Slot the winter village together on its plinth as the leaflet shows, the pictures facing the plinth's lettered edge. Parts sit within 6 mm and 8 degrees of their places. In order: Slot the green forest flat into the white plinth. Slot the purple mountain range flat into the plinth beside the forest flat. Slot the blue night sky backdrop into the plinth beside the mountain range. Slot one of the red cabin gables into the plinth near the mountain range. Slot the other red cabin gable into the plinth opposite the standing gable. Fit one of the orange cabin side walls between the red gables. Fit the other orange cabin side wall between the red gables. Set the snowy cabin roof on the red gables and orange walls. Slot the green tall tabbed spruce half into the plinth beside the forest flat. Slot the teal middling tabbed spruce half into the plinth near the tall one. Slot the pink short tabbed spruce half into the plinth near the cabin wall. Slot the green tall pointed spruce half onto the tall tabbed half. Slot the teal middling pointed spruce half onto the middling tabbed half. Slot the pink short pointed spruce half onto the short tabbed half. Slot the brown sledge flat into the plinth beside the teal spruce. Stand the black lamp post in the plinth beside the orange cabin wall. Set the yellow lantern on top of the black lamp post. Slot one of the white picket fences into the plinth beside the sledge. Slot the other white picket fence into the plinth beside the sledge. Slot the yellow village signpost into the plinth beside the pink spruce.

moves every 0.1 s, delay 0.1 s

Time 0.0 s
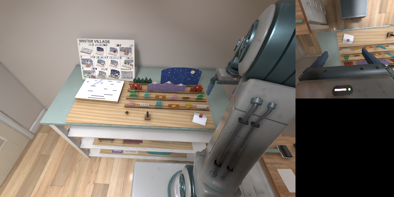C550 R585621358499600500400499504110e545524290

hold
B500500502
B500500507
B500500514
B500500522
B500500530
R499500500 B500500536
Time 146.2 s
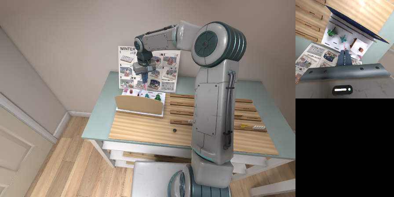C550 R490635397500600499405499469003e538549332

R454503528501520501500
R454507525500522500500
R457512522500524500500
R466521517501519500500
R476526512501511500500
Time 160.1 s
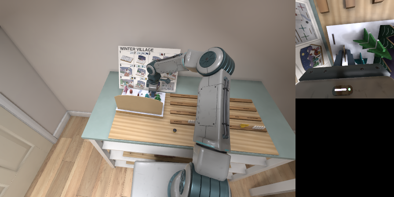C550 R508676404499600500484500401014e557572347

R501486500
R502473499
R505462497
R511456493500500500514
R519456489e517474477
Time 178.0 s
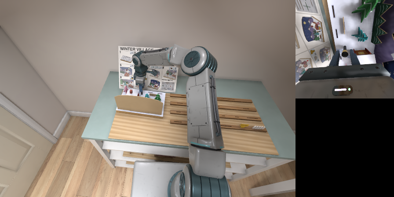C550 R489663408499600499484499401032e544571348

R511467493
R522468485
R533475477500499500500
R541482471e535471472
R545486469500499500500
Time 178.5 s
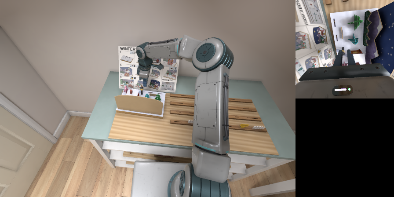C550 R500649401499600500485500401015e556557337

R546492468
R546499468499499500500
R545505468
R545510469499499500500
R544514468500498500500e526490474
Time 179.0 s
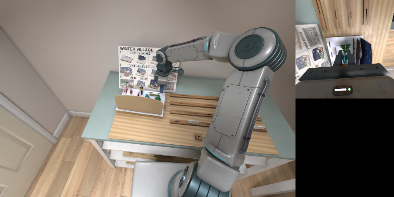C550 R524647384499600500486500401015e570545320

R543518469
R543521470
R542523470499499500500
R541523470
R541524470500499500500
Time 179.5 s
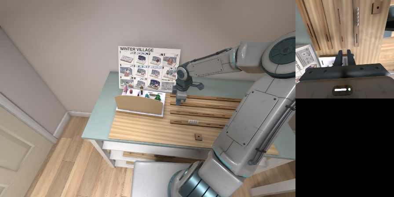C550 R547658368499600500489499401015e582543309

R540524471500499500500
R537524473
R529521479500499500500e516506491
R520517486e512506496
R511511492e506504499
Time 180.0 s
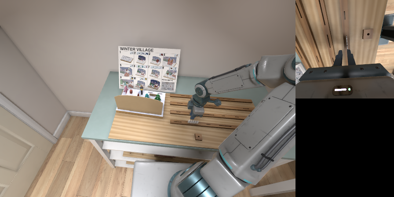C550 R565670355499600500490500400015e590545303

R504505497e501502501
Re500501501
hold
hold
R500506500
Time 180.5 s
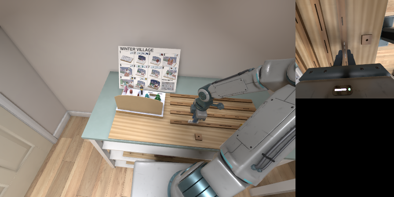C550 R567672354499600500490500400015e591545303

R500512500
R500514500
R500512500
R500508500
R500504500500500499485
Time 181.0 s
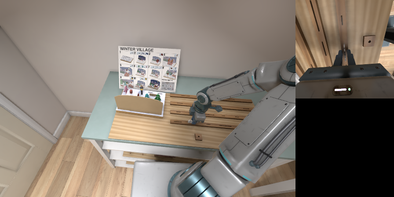C550 R567678354499600500490500400015e591548308

hold
hold
hold
R500498500
R500490500
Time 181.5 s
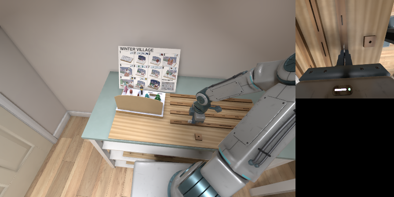C550 R567678354500600500490500400003e590548308

R500481501500501500500
R497476504500506500500
R493476509500512500500
R488482515500523501500
R484488520500533501500
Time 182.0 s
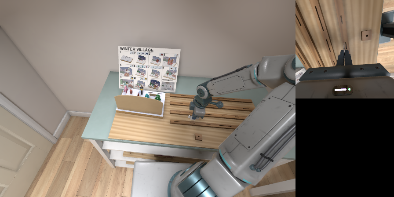C550 R564667357499600500472500404003e586542304

R482491522499537500500e481498515
R480491523500538500500e480498516
R480492523500538500500e479498515
R481492523500539500500e478499515
R481492523500539500500
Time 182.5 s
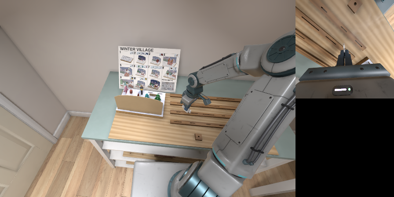C550 R554663369499600499417499445003e575541312

R481492523500538500500
R481493523500538500500
R482494522500538500500
R482495521501539500500
R483496520501539500500
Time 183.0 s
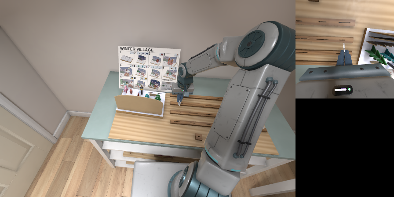C550 R544659381499600500401499512003e563541319

R484496520500538500500e482504512
R484498520500538500500e484505513
R482500522500539500500
R479502525500539500500
R477505528501538500500
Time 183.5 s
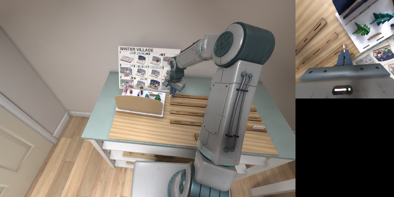C550 R534659392499600500433500574003e552545327

R477509528501538500500
R478513527500538500500
R480515525500538500500
R484515521501536500500
R487513516501532500500
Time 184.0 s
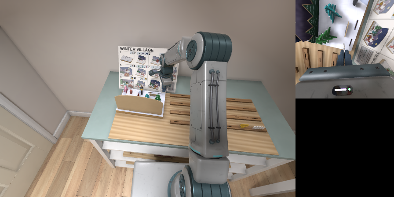C550 R523666405499600500495500600003e539554337

R490513512501521500500
R493512508500510500500e496512509
R497507504500504500500
R500502501
hold
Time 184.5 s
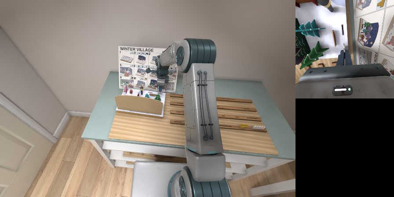C550 R520670409499600500516500599003e536559341

hold
R500501500
R500503499
R500504499
R501505500
R500505500
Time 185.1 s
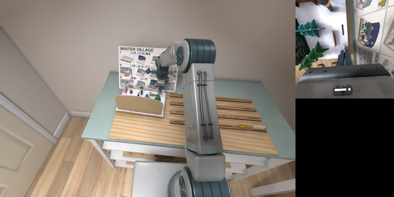C550 R520671409499600500516500599003e536560341

R500506500
R500507500
R500508500
R500507500
R500505500
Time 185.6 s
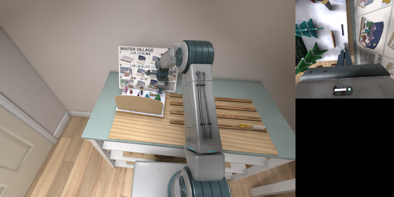C550 R520675409499600500516500599003e535562342

hold
hold
R500501500500500500512
hold
hold
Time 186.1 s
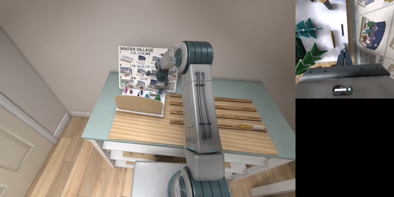C550 R520676409499600500516500599015e535562343

hold
R501494499
R502484499
R508474496
R518468492
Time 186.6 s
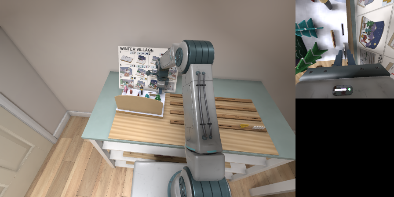C550 R521672409499600500516500599015e536558340

R531472486
R542482480
R549493476499499500500
R552498475
R552500475500499500500e529489484
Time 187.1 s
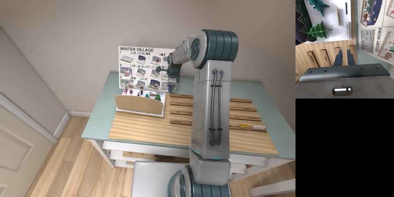C550 R540662400499600500515500599015e547548331

R551501475
R552501475
R552501475500499500500
R552501475
R551501475
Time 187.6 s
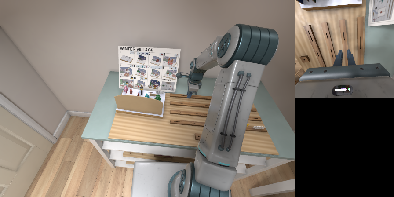C550 R568662387499600501514499599015e561543322

R551501475
R551501475499499500500
R552501475e528500486
R551502475500499500500e528502485
R551502475e526503486
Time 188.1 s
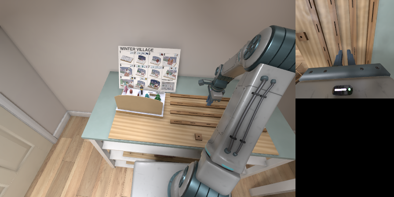C550 R595663374499600500513500599015e575543314

R551502476e524504487
R552502476500499500500e525506487
R552503475e525507487
R551504475e526509487
R551504476e526511488
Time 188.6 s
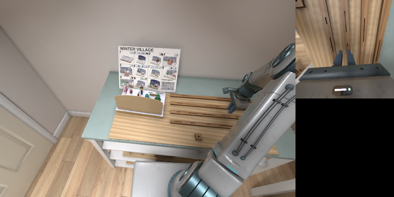C550 R623664361499600501511499599015e588546307

R551506477500499499500e526513488
R551507477
R550509478
R547511479
R537512483
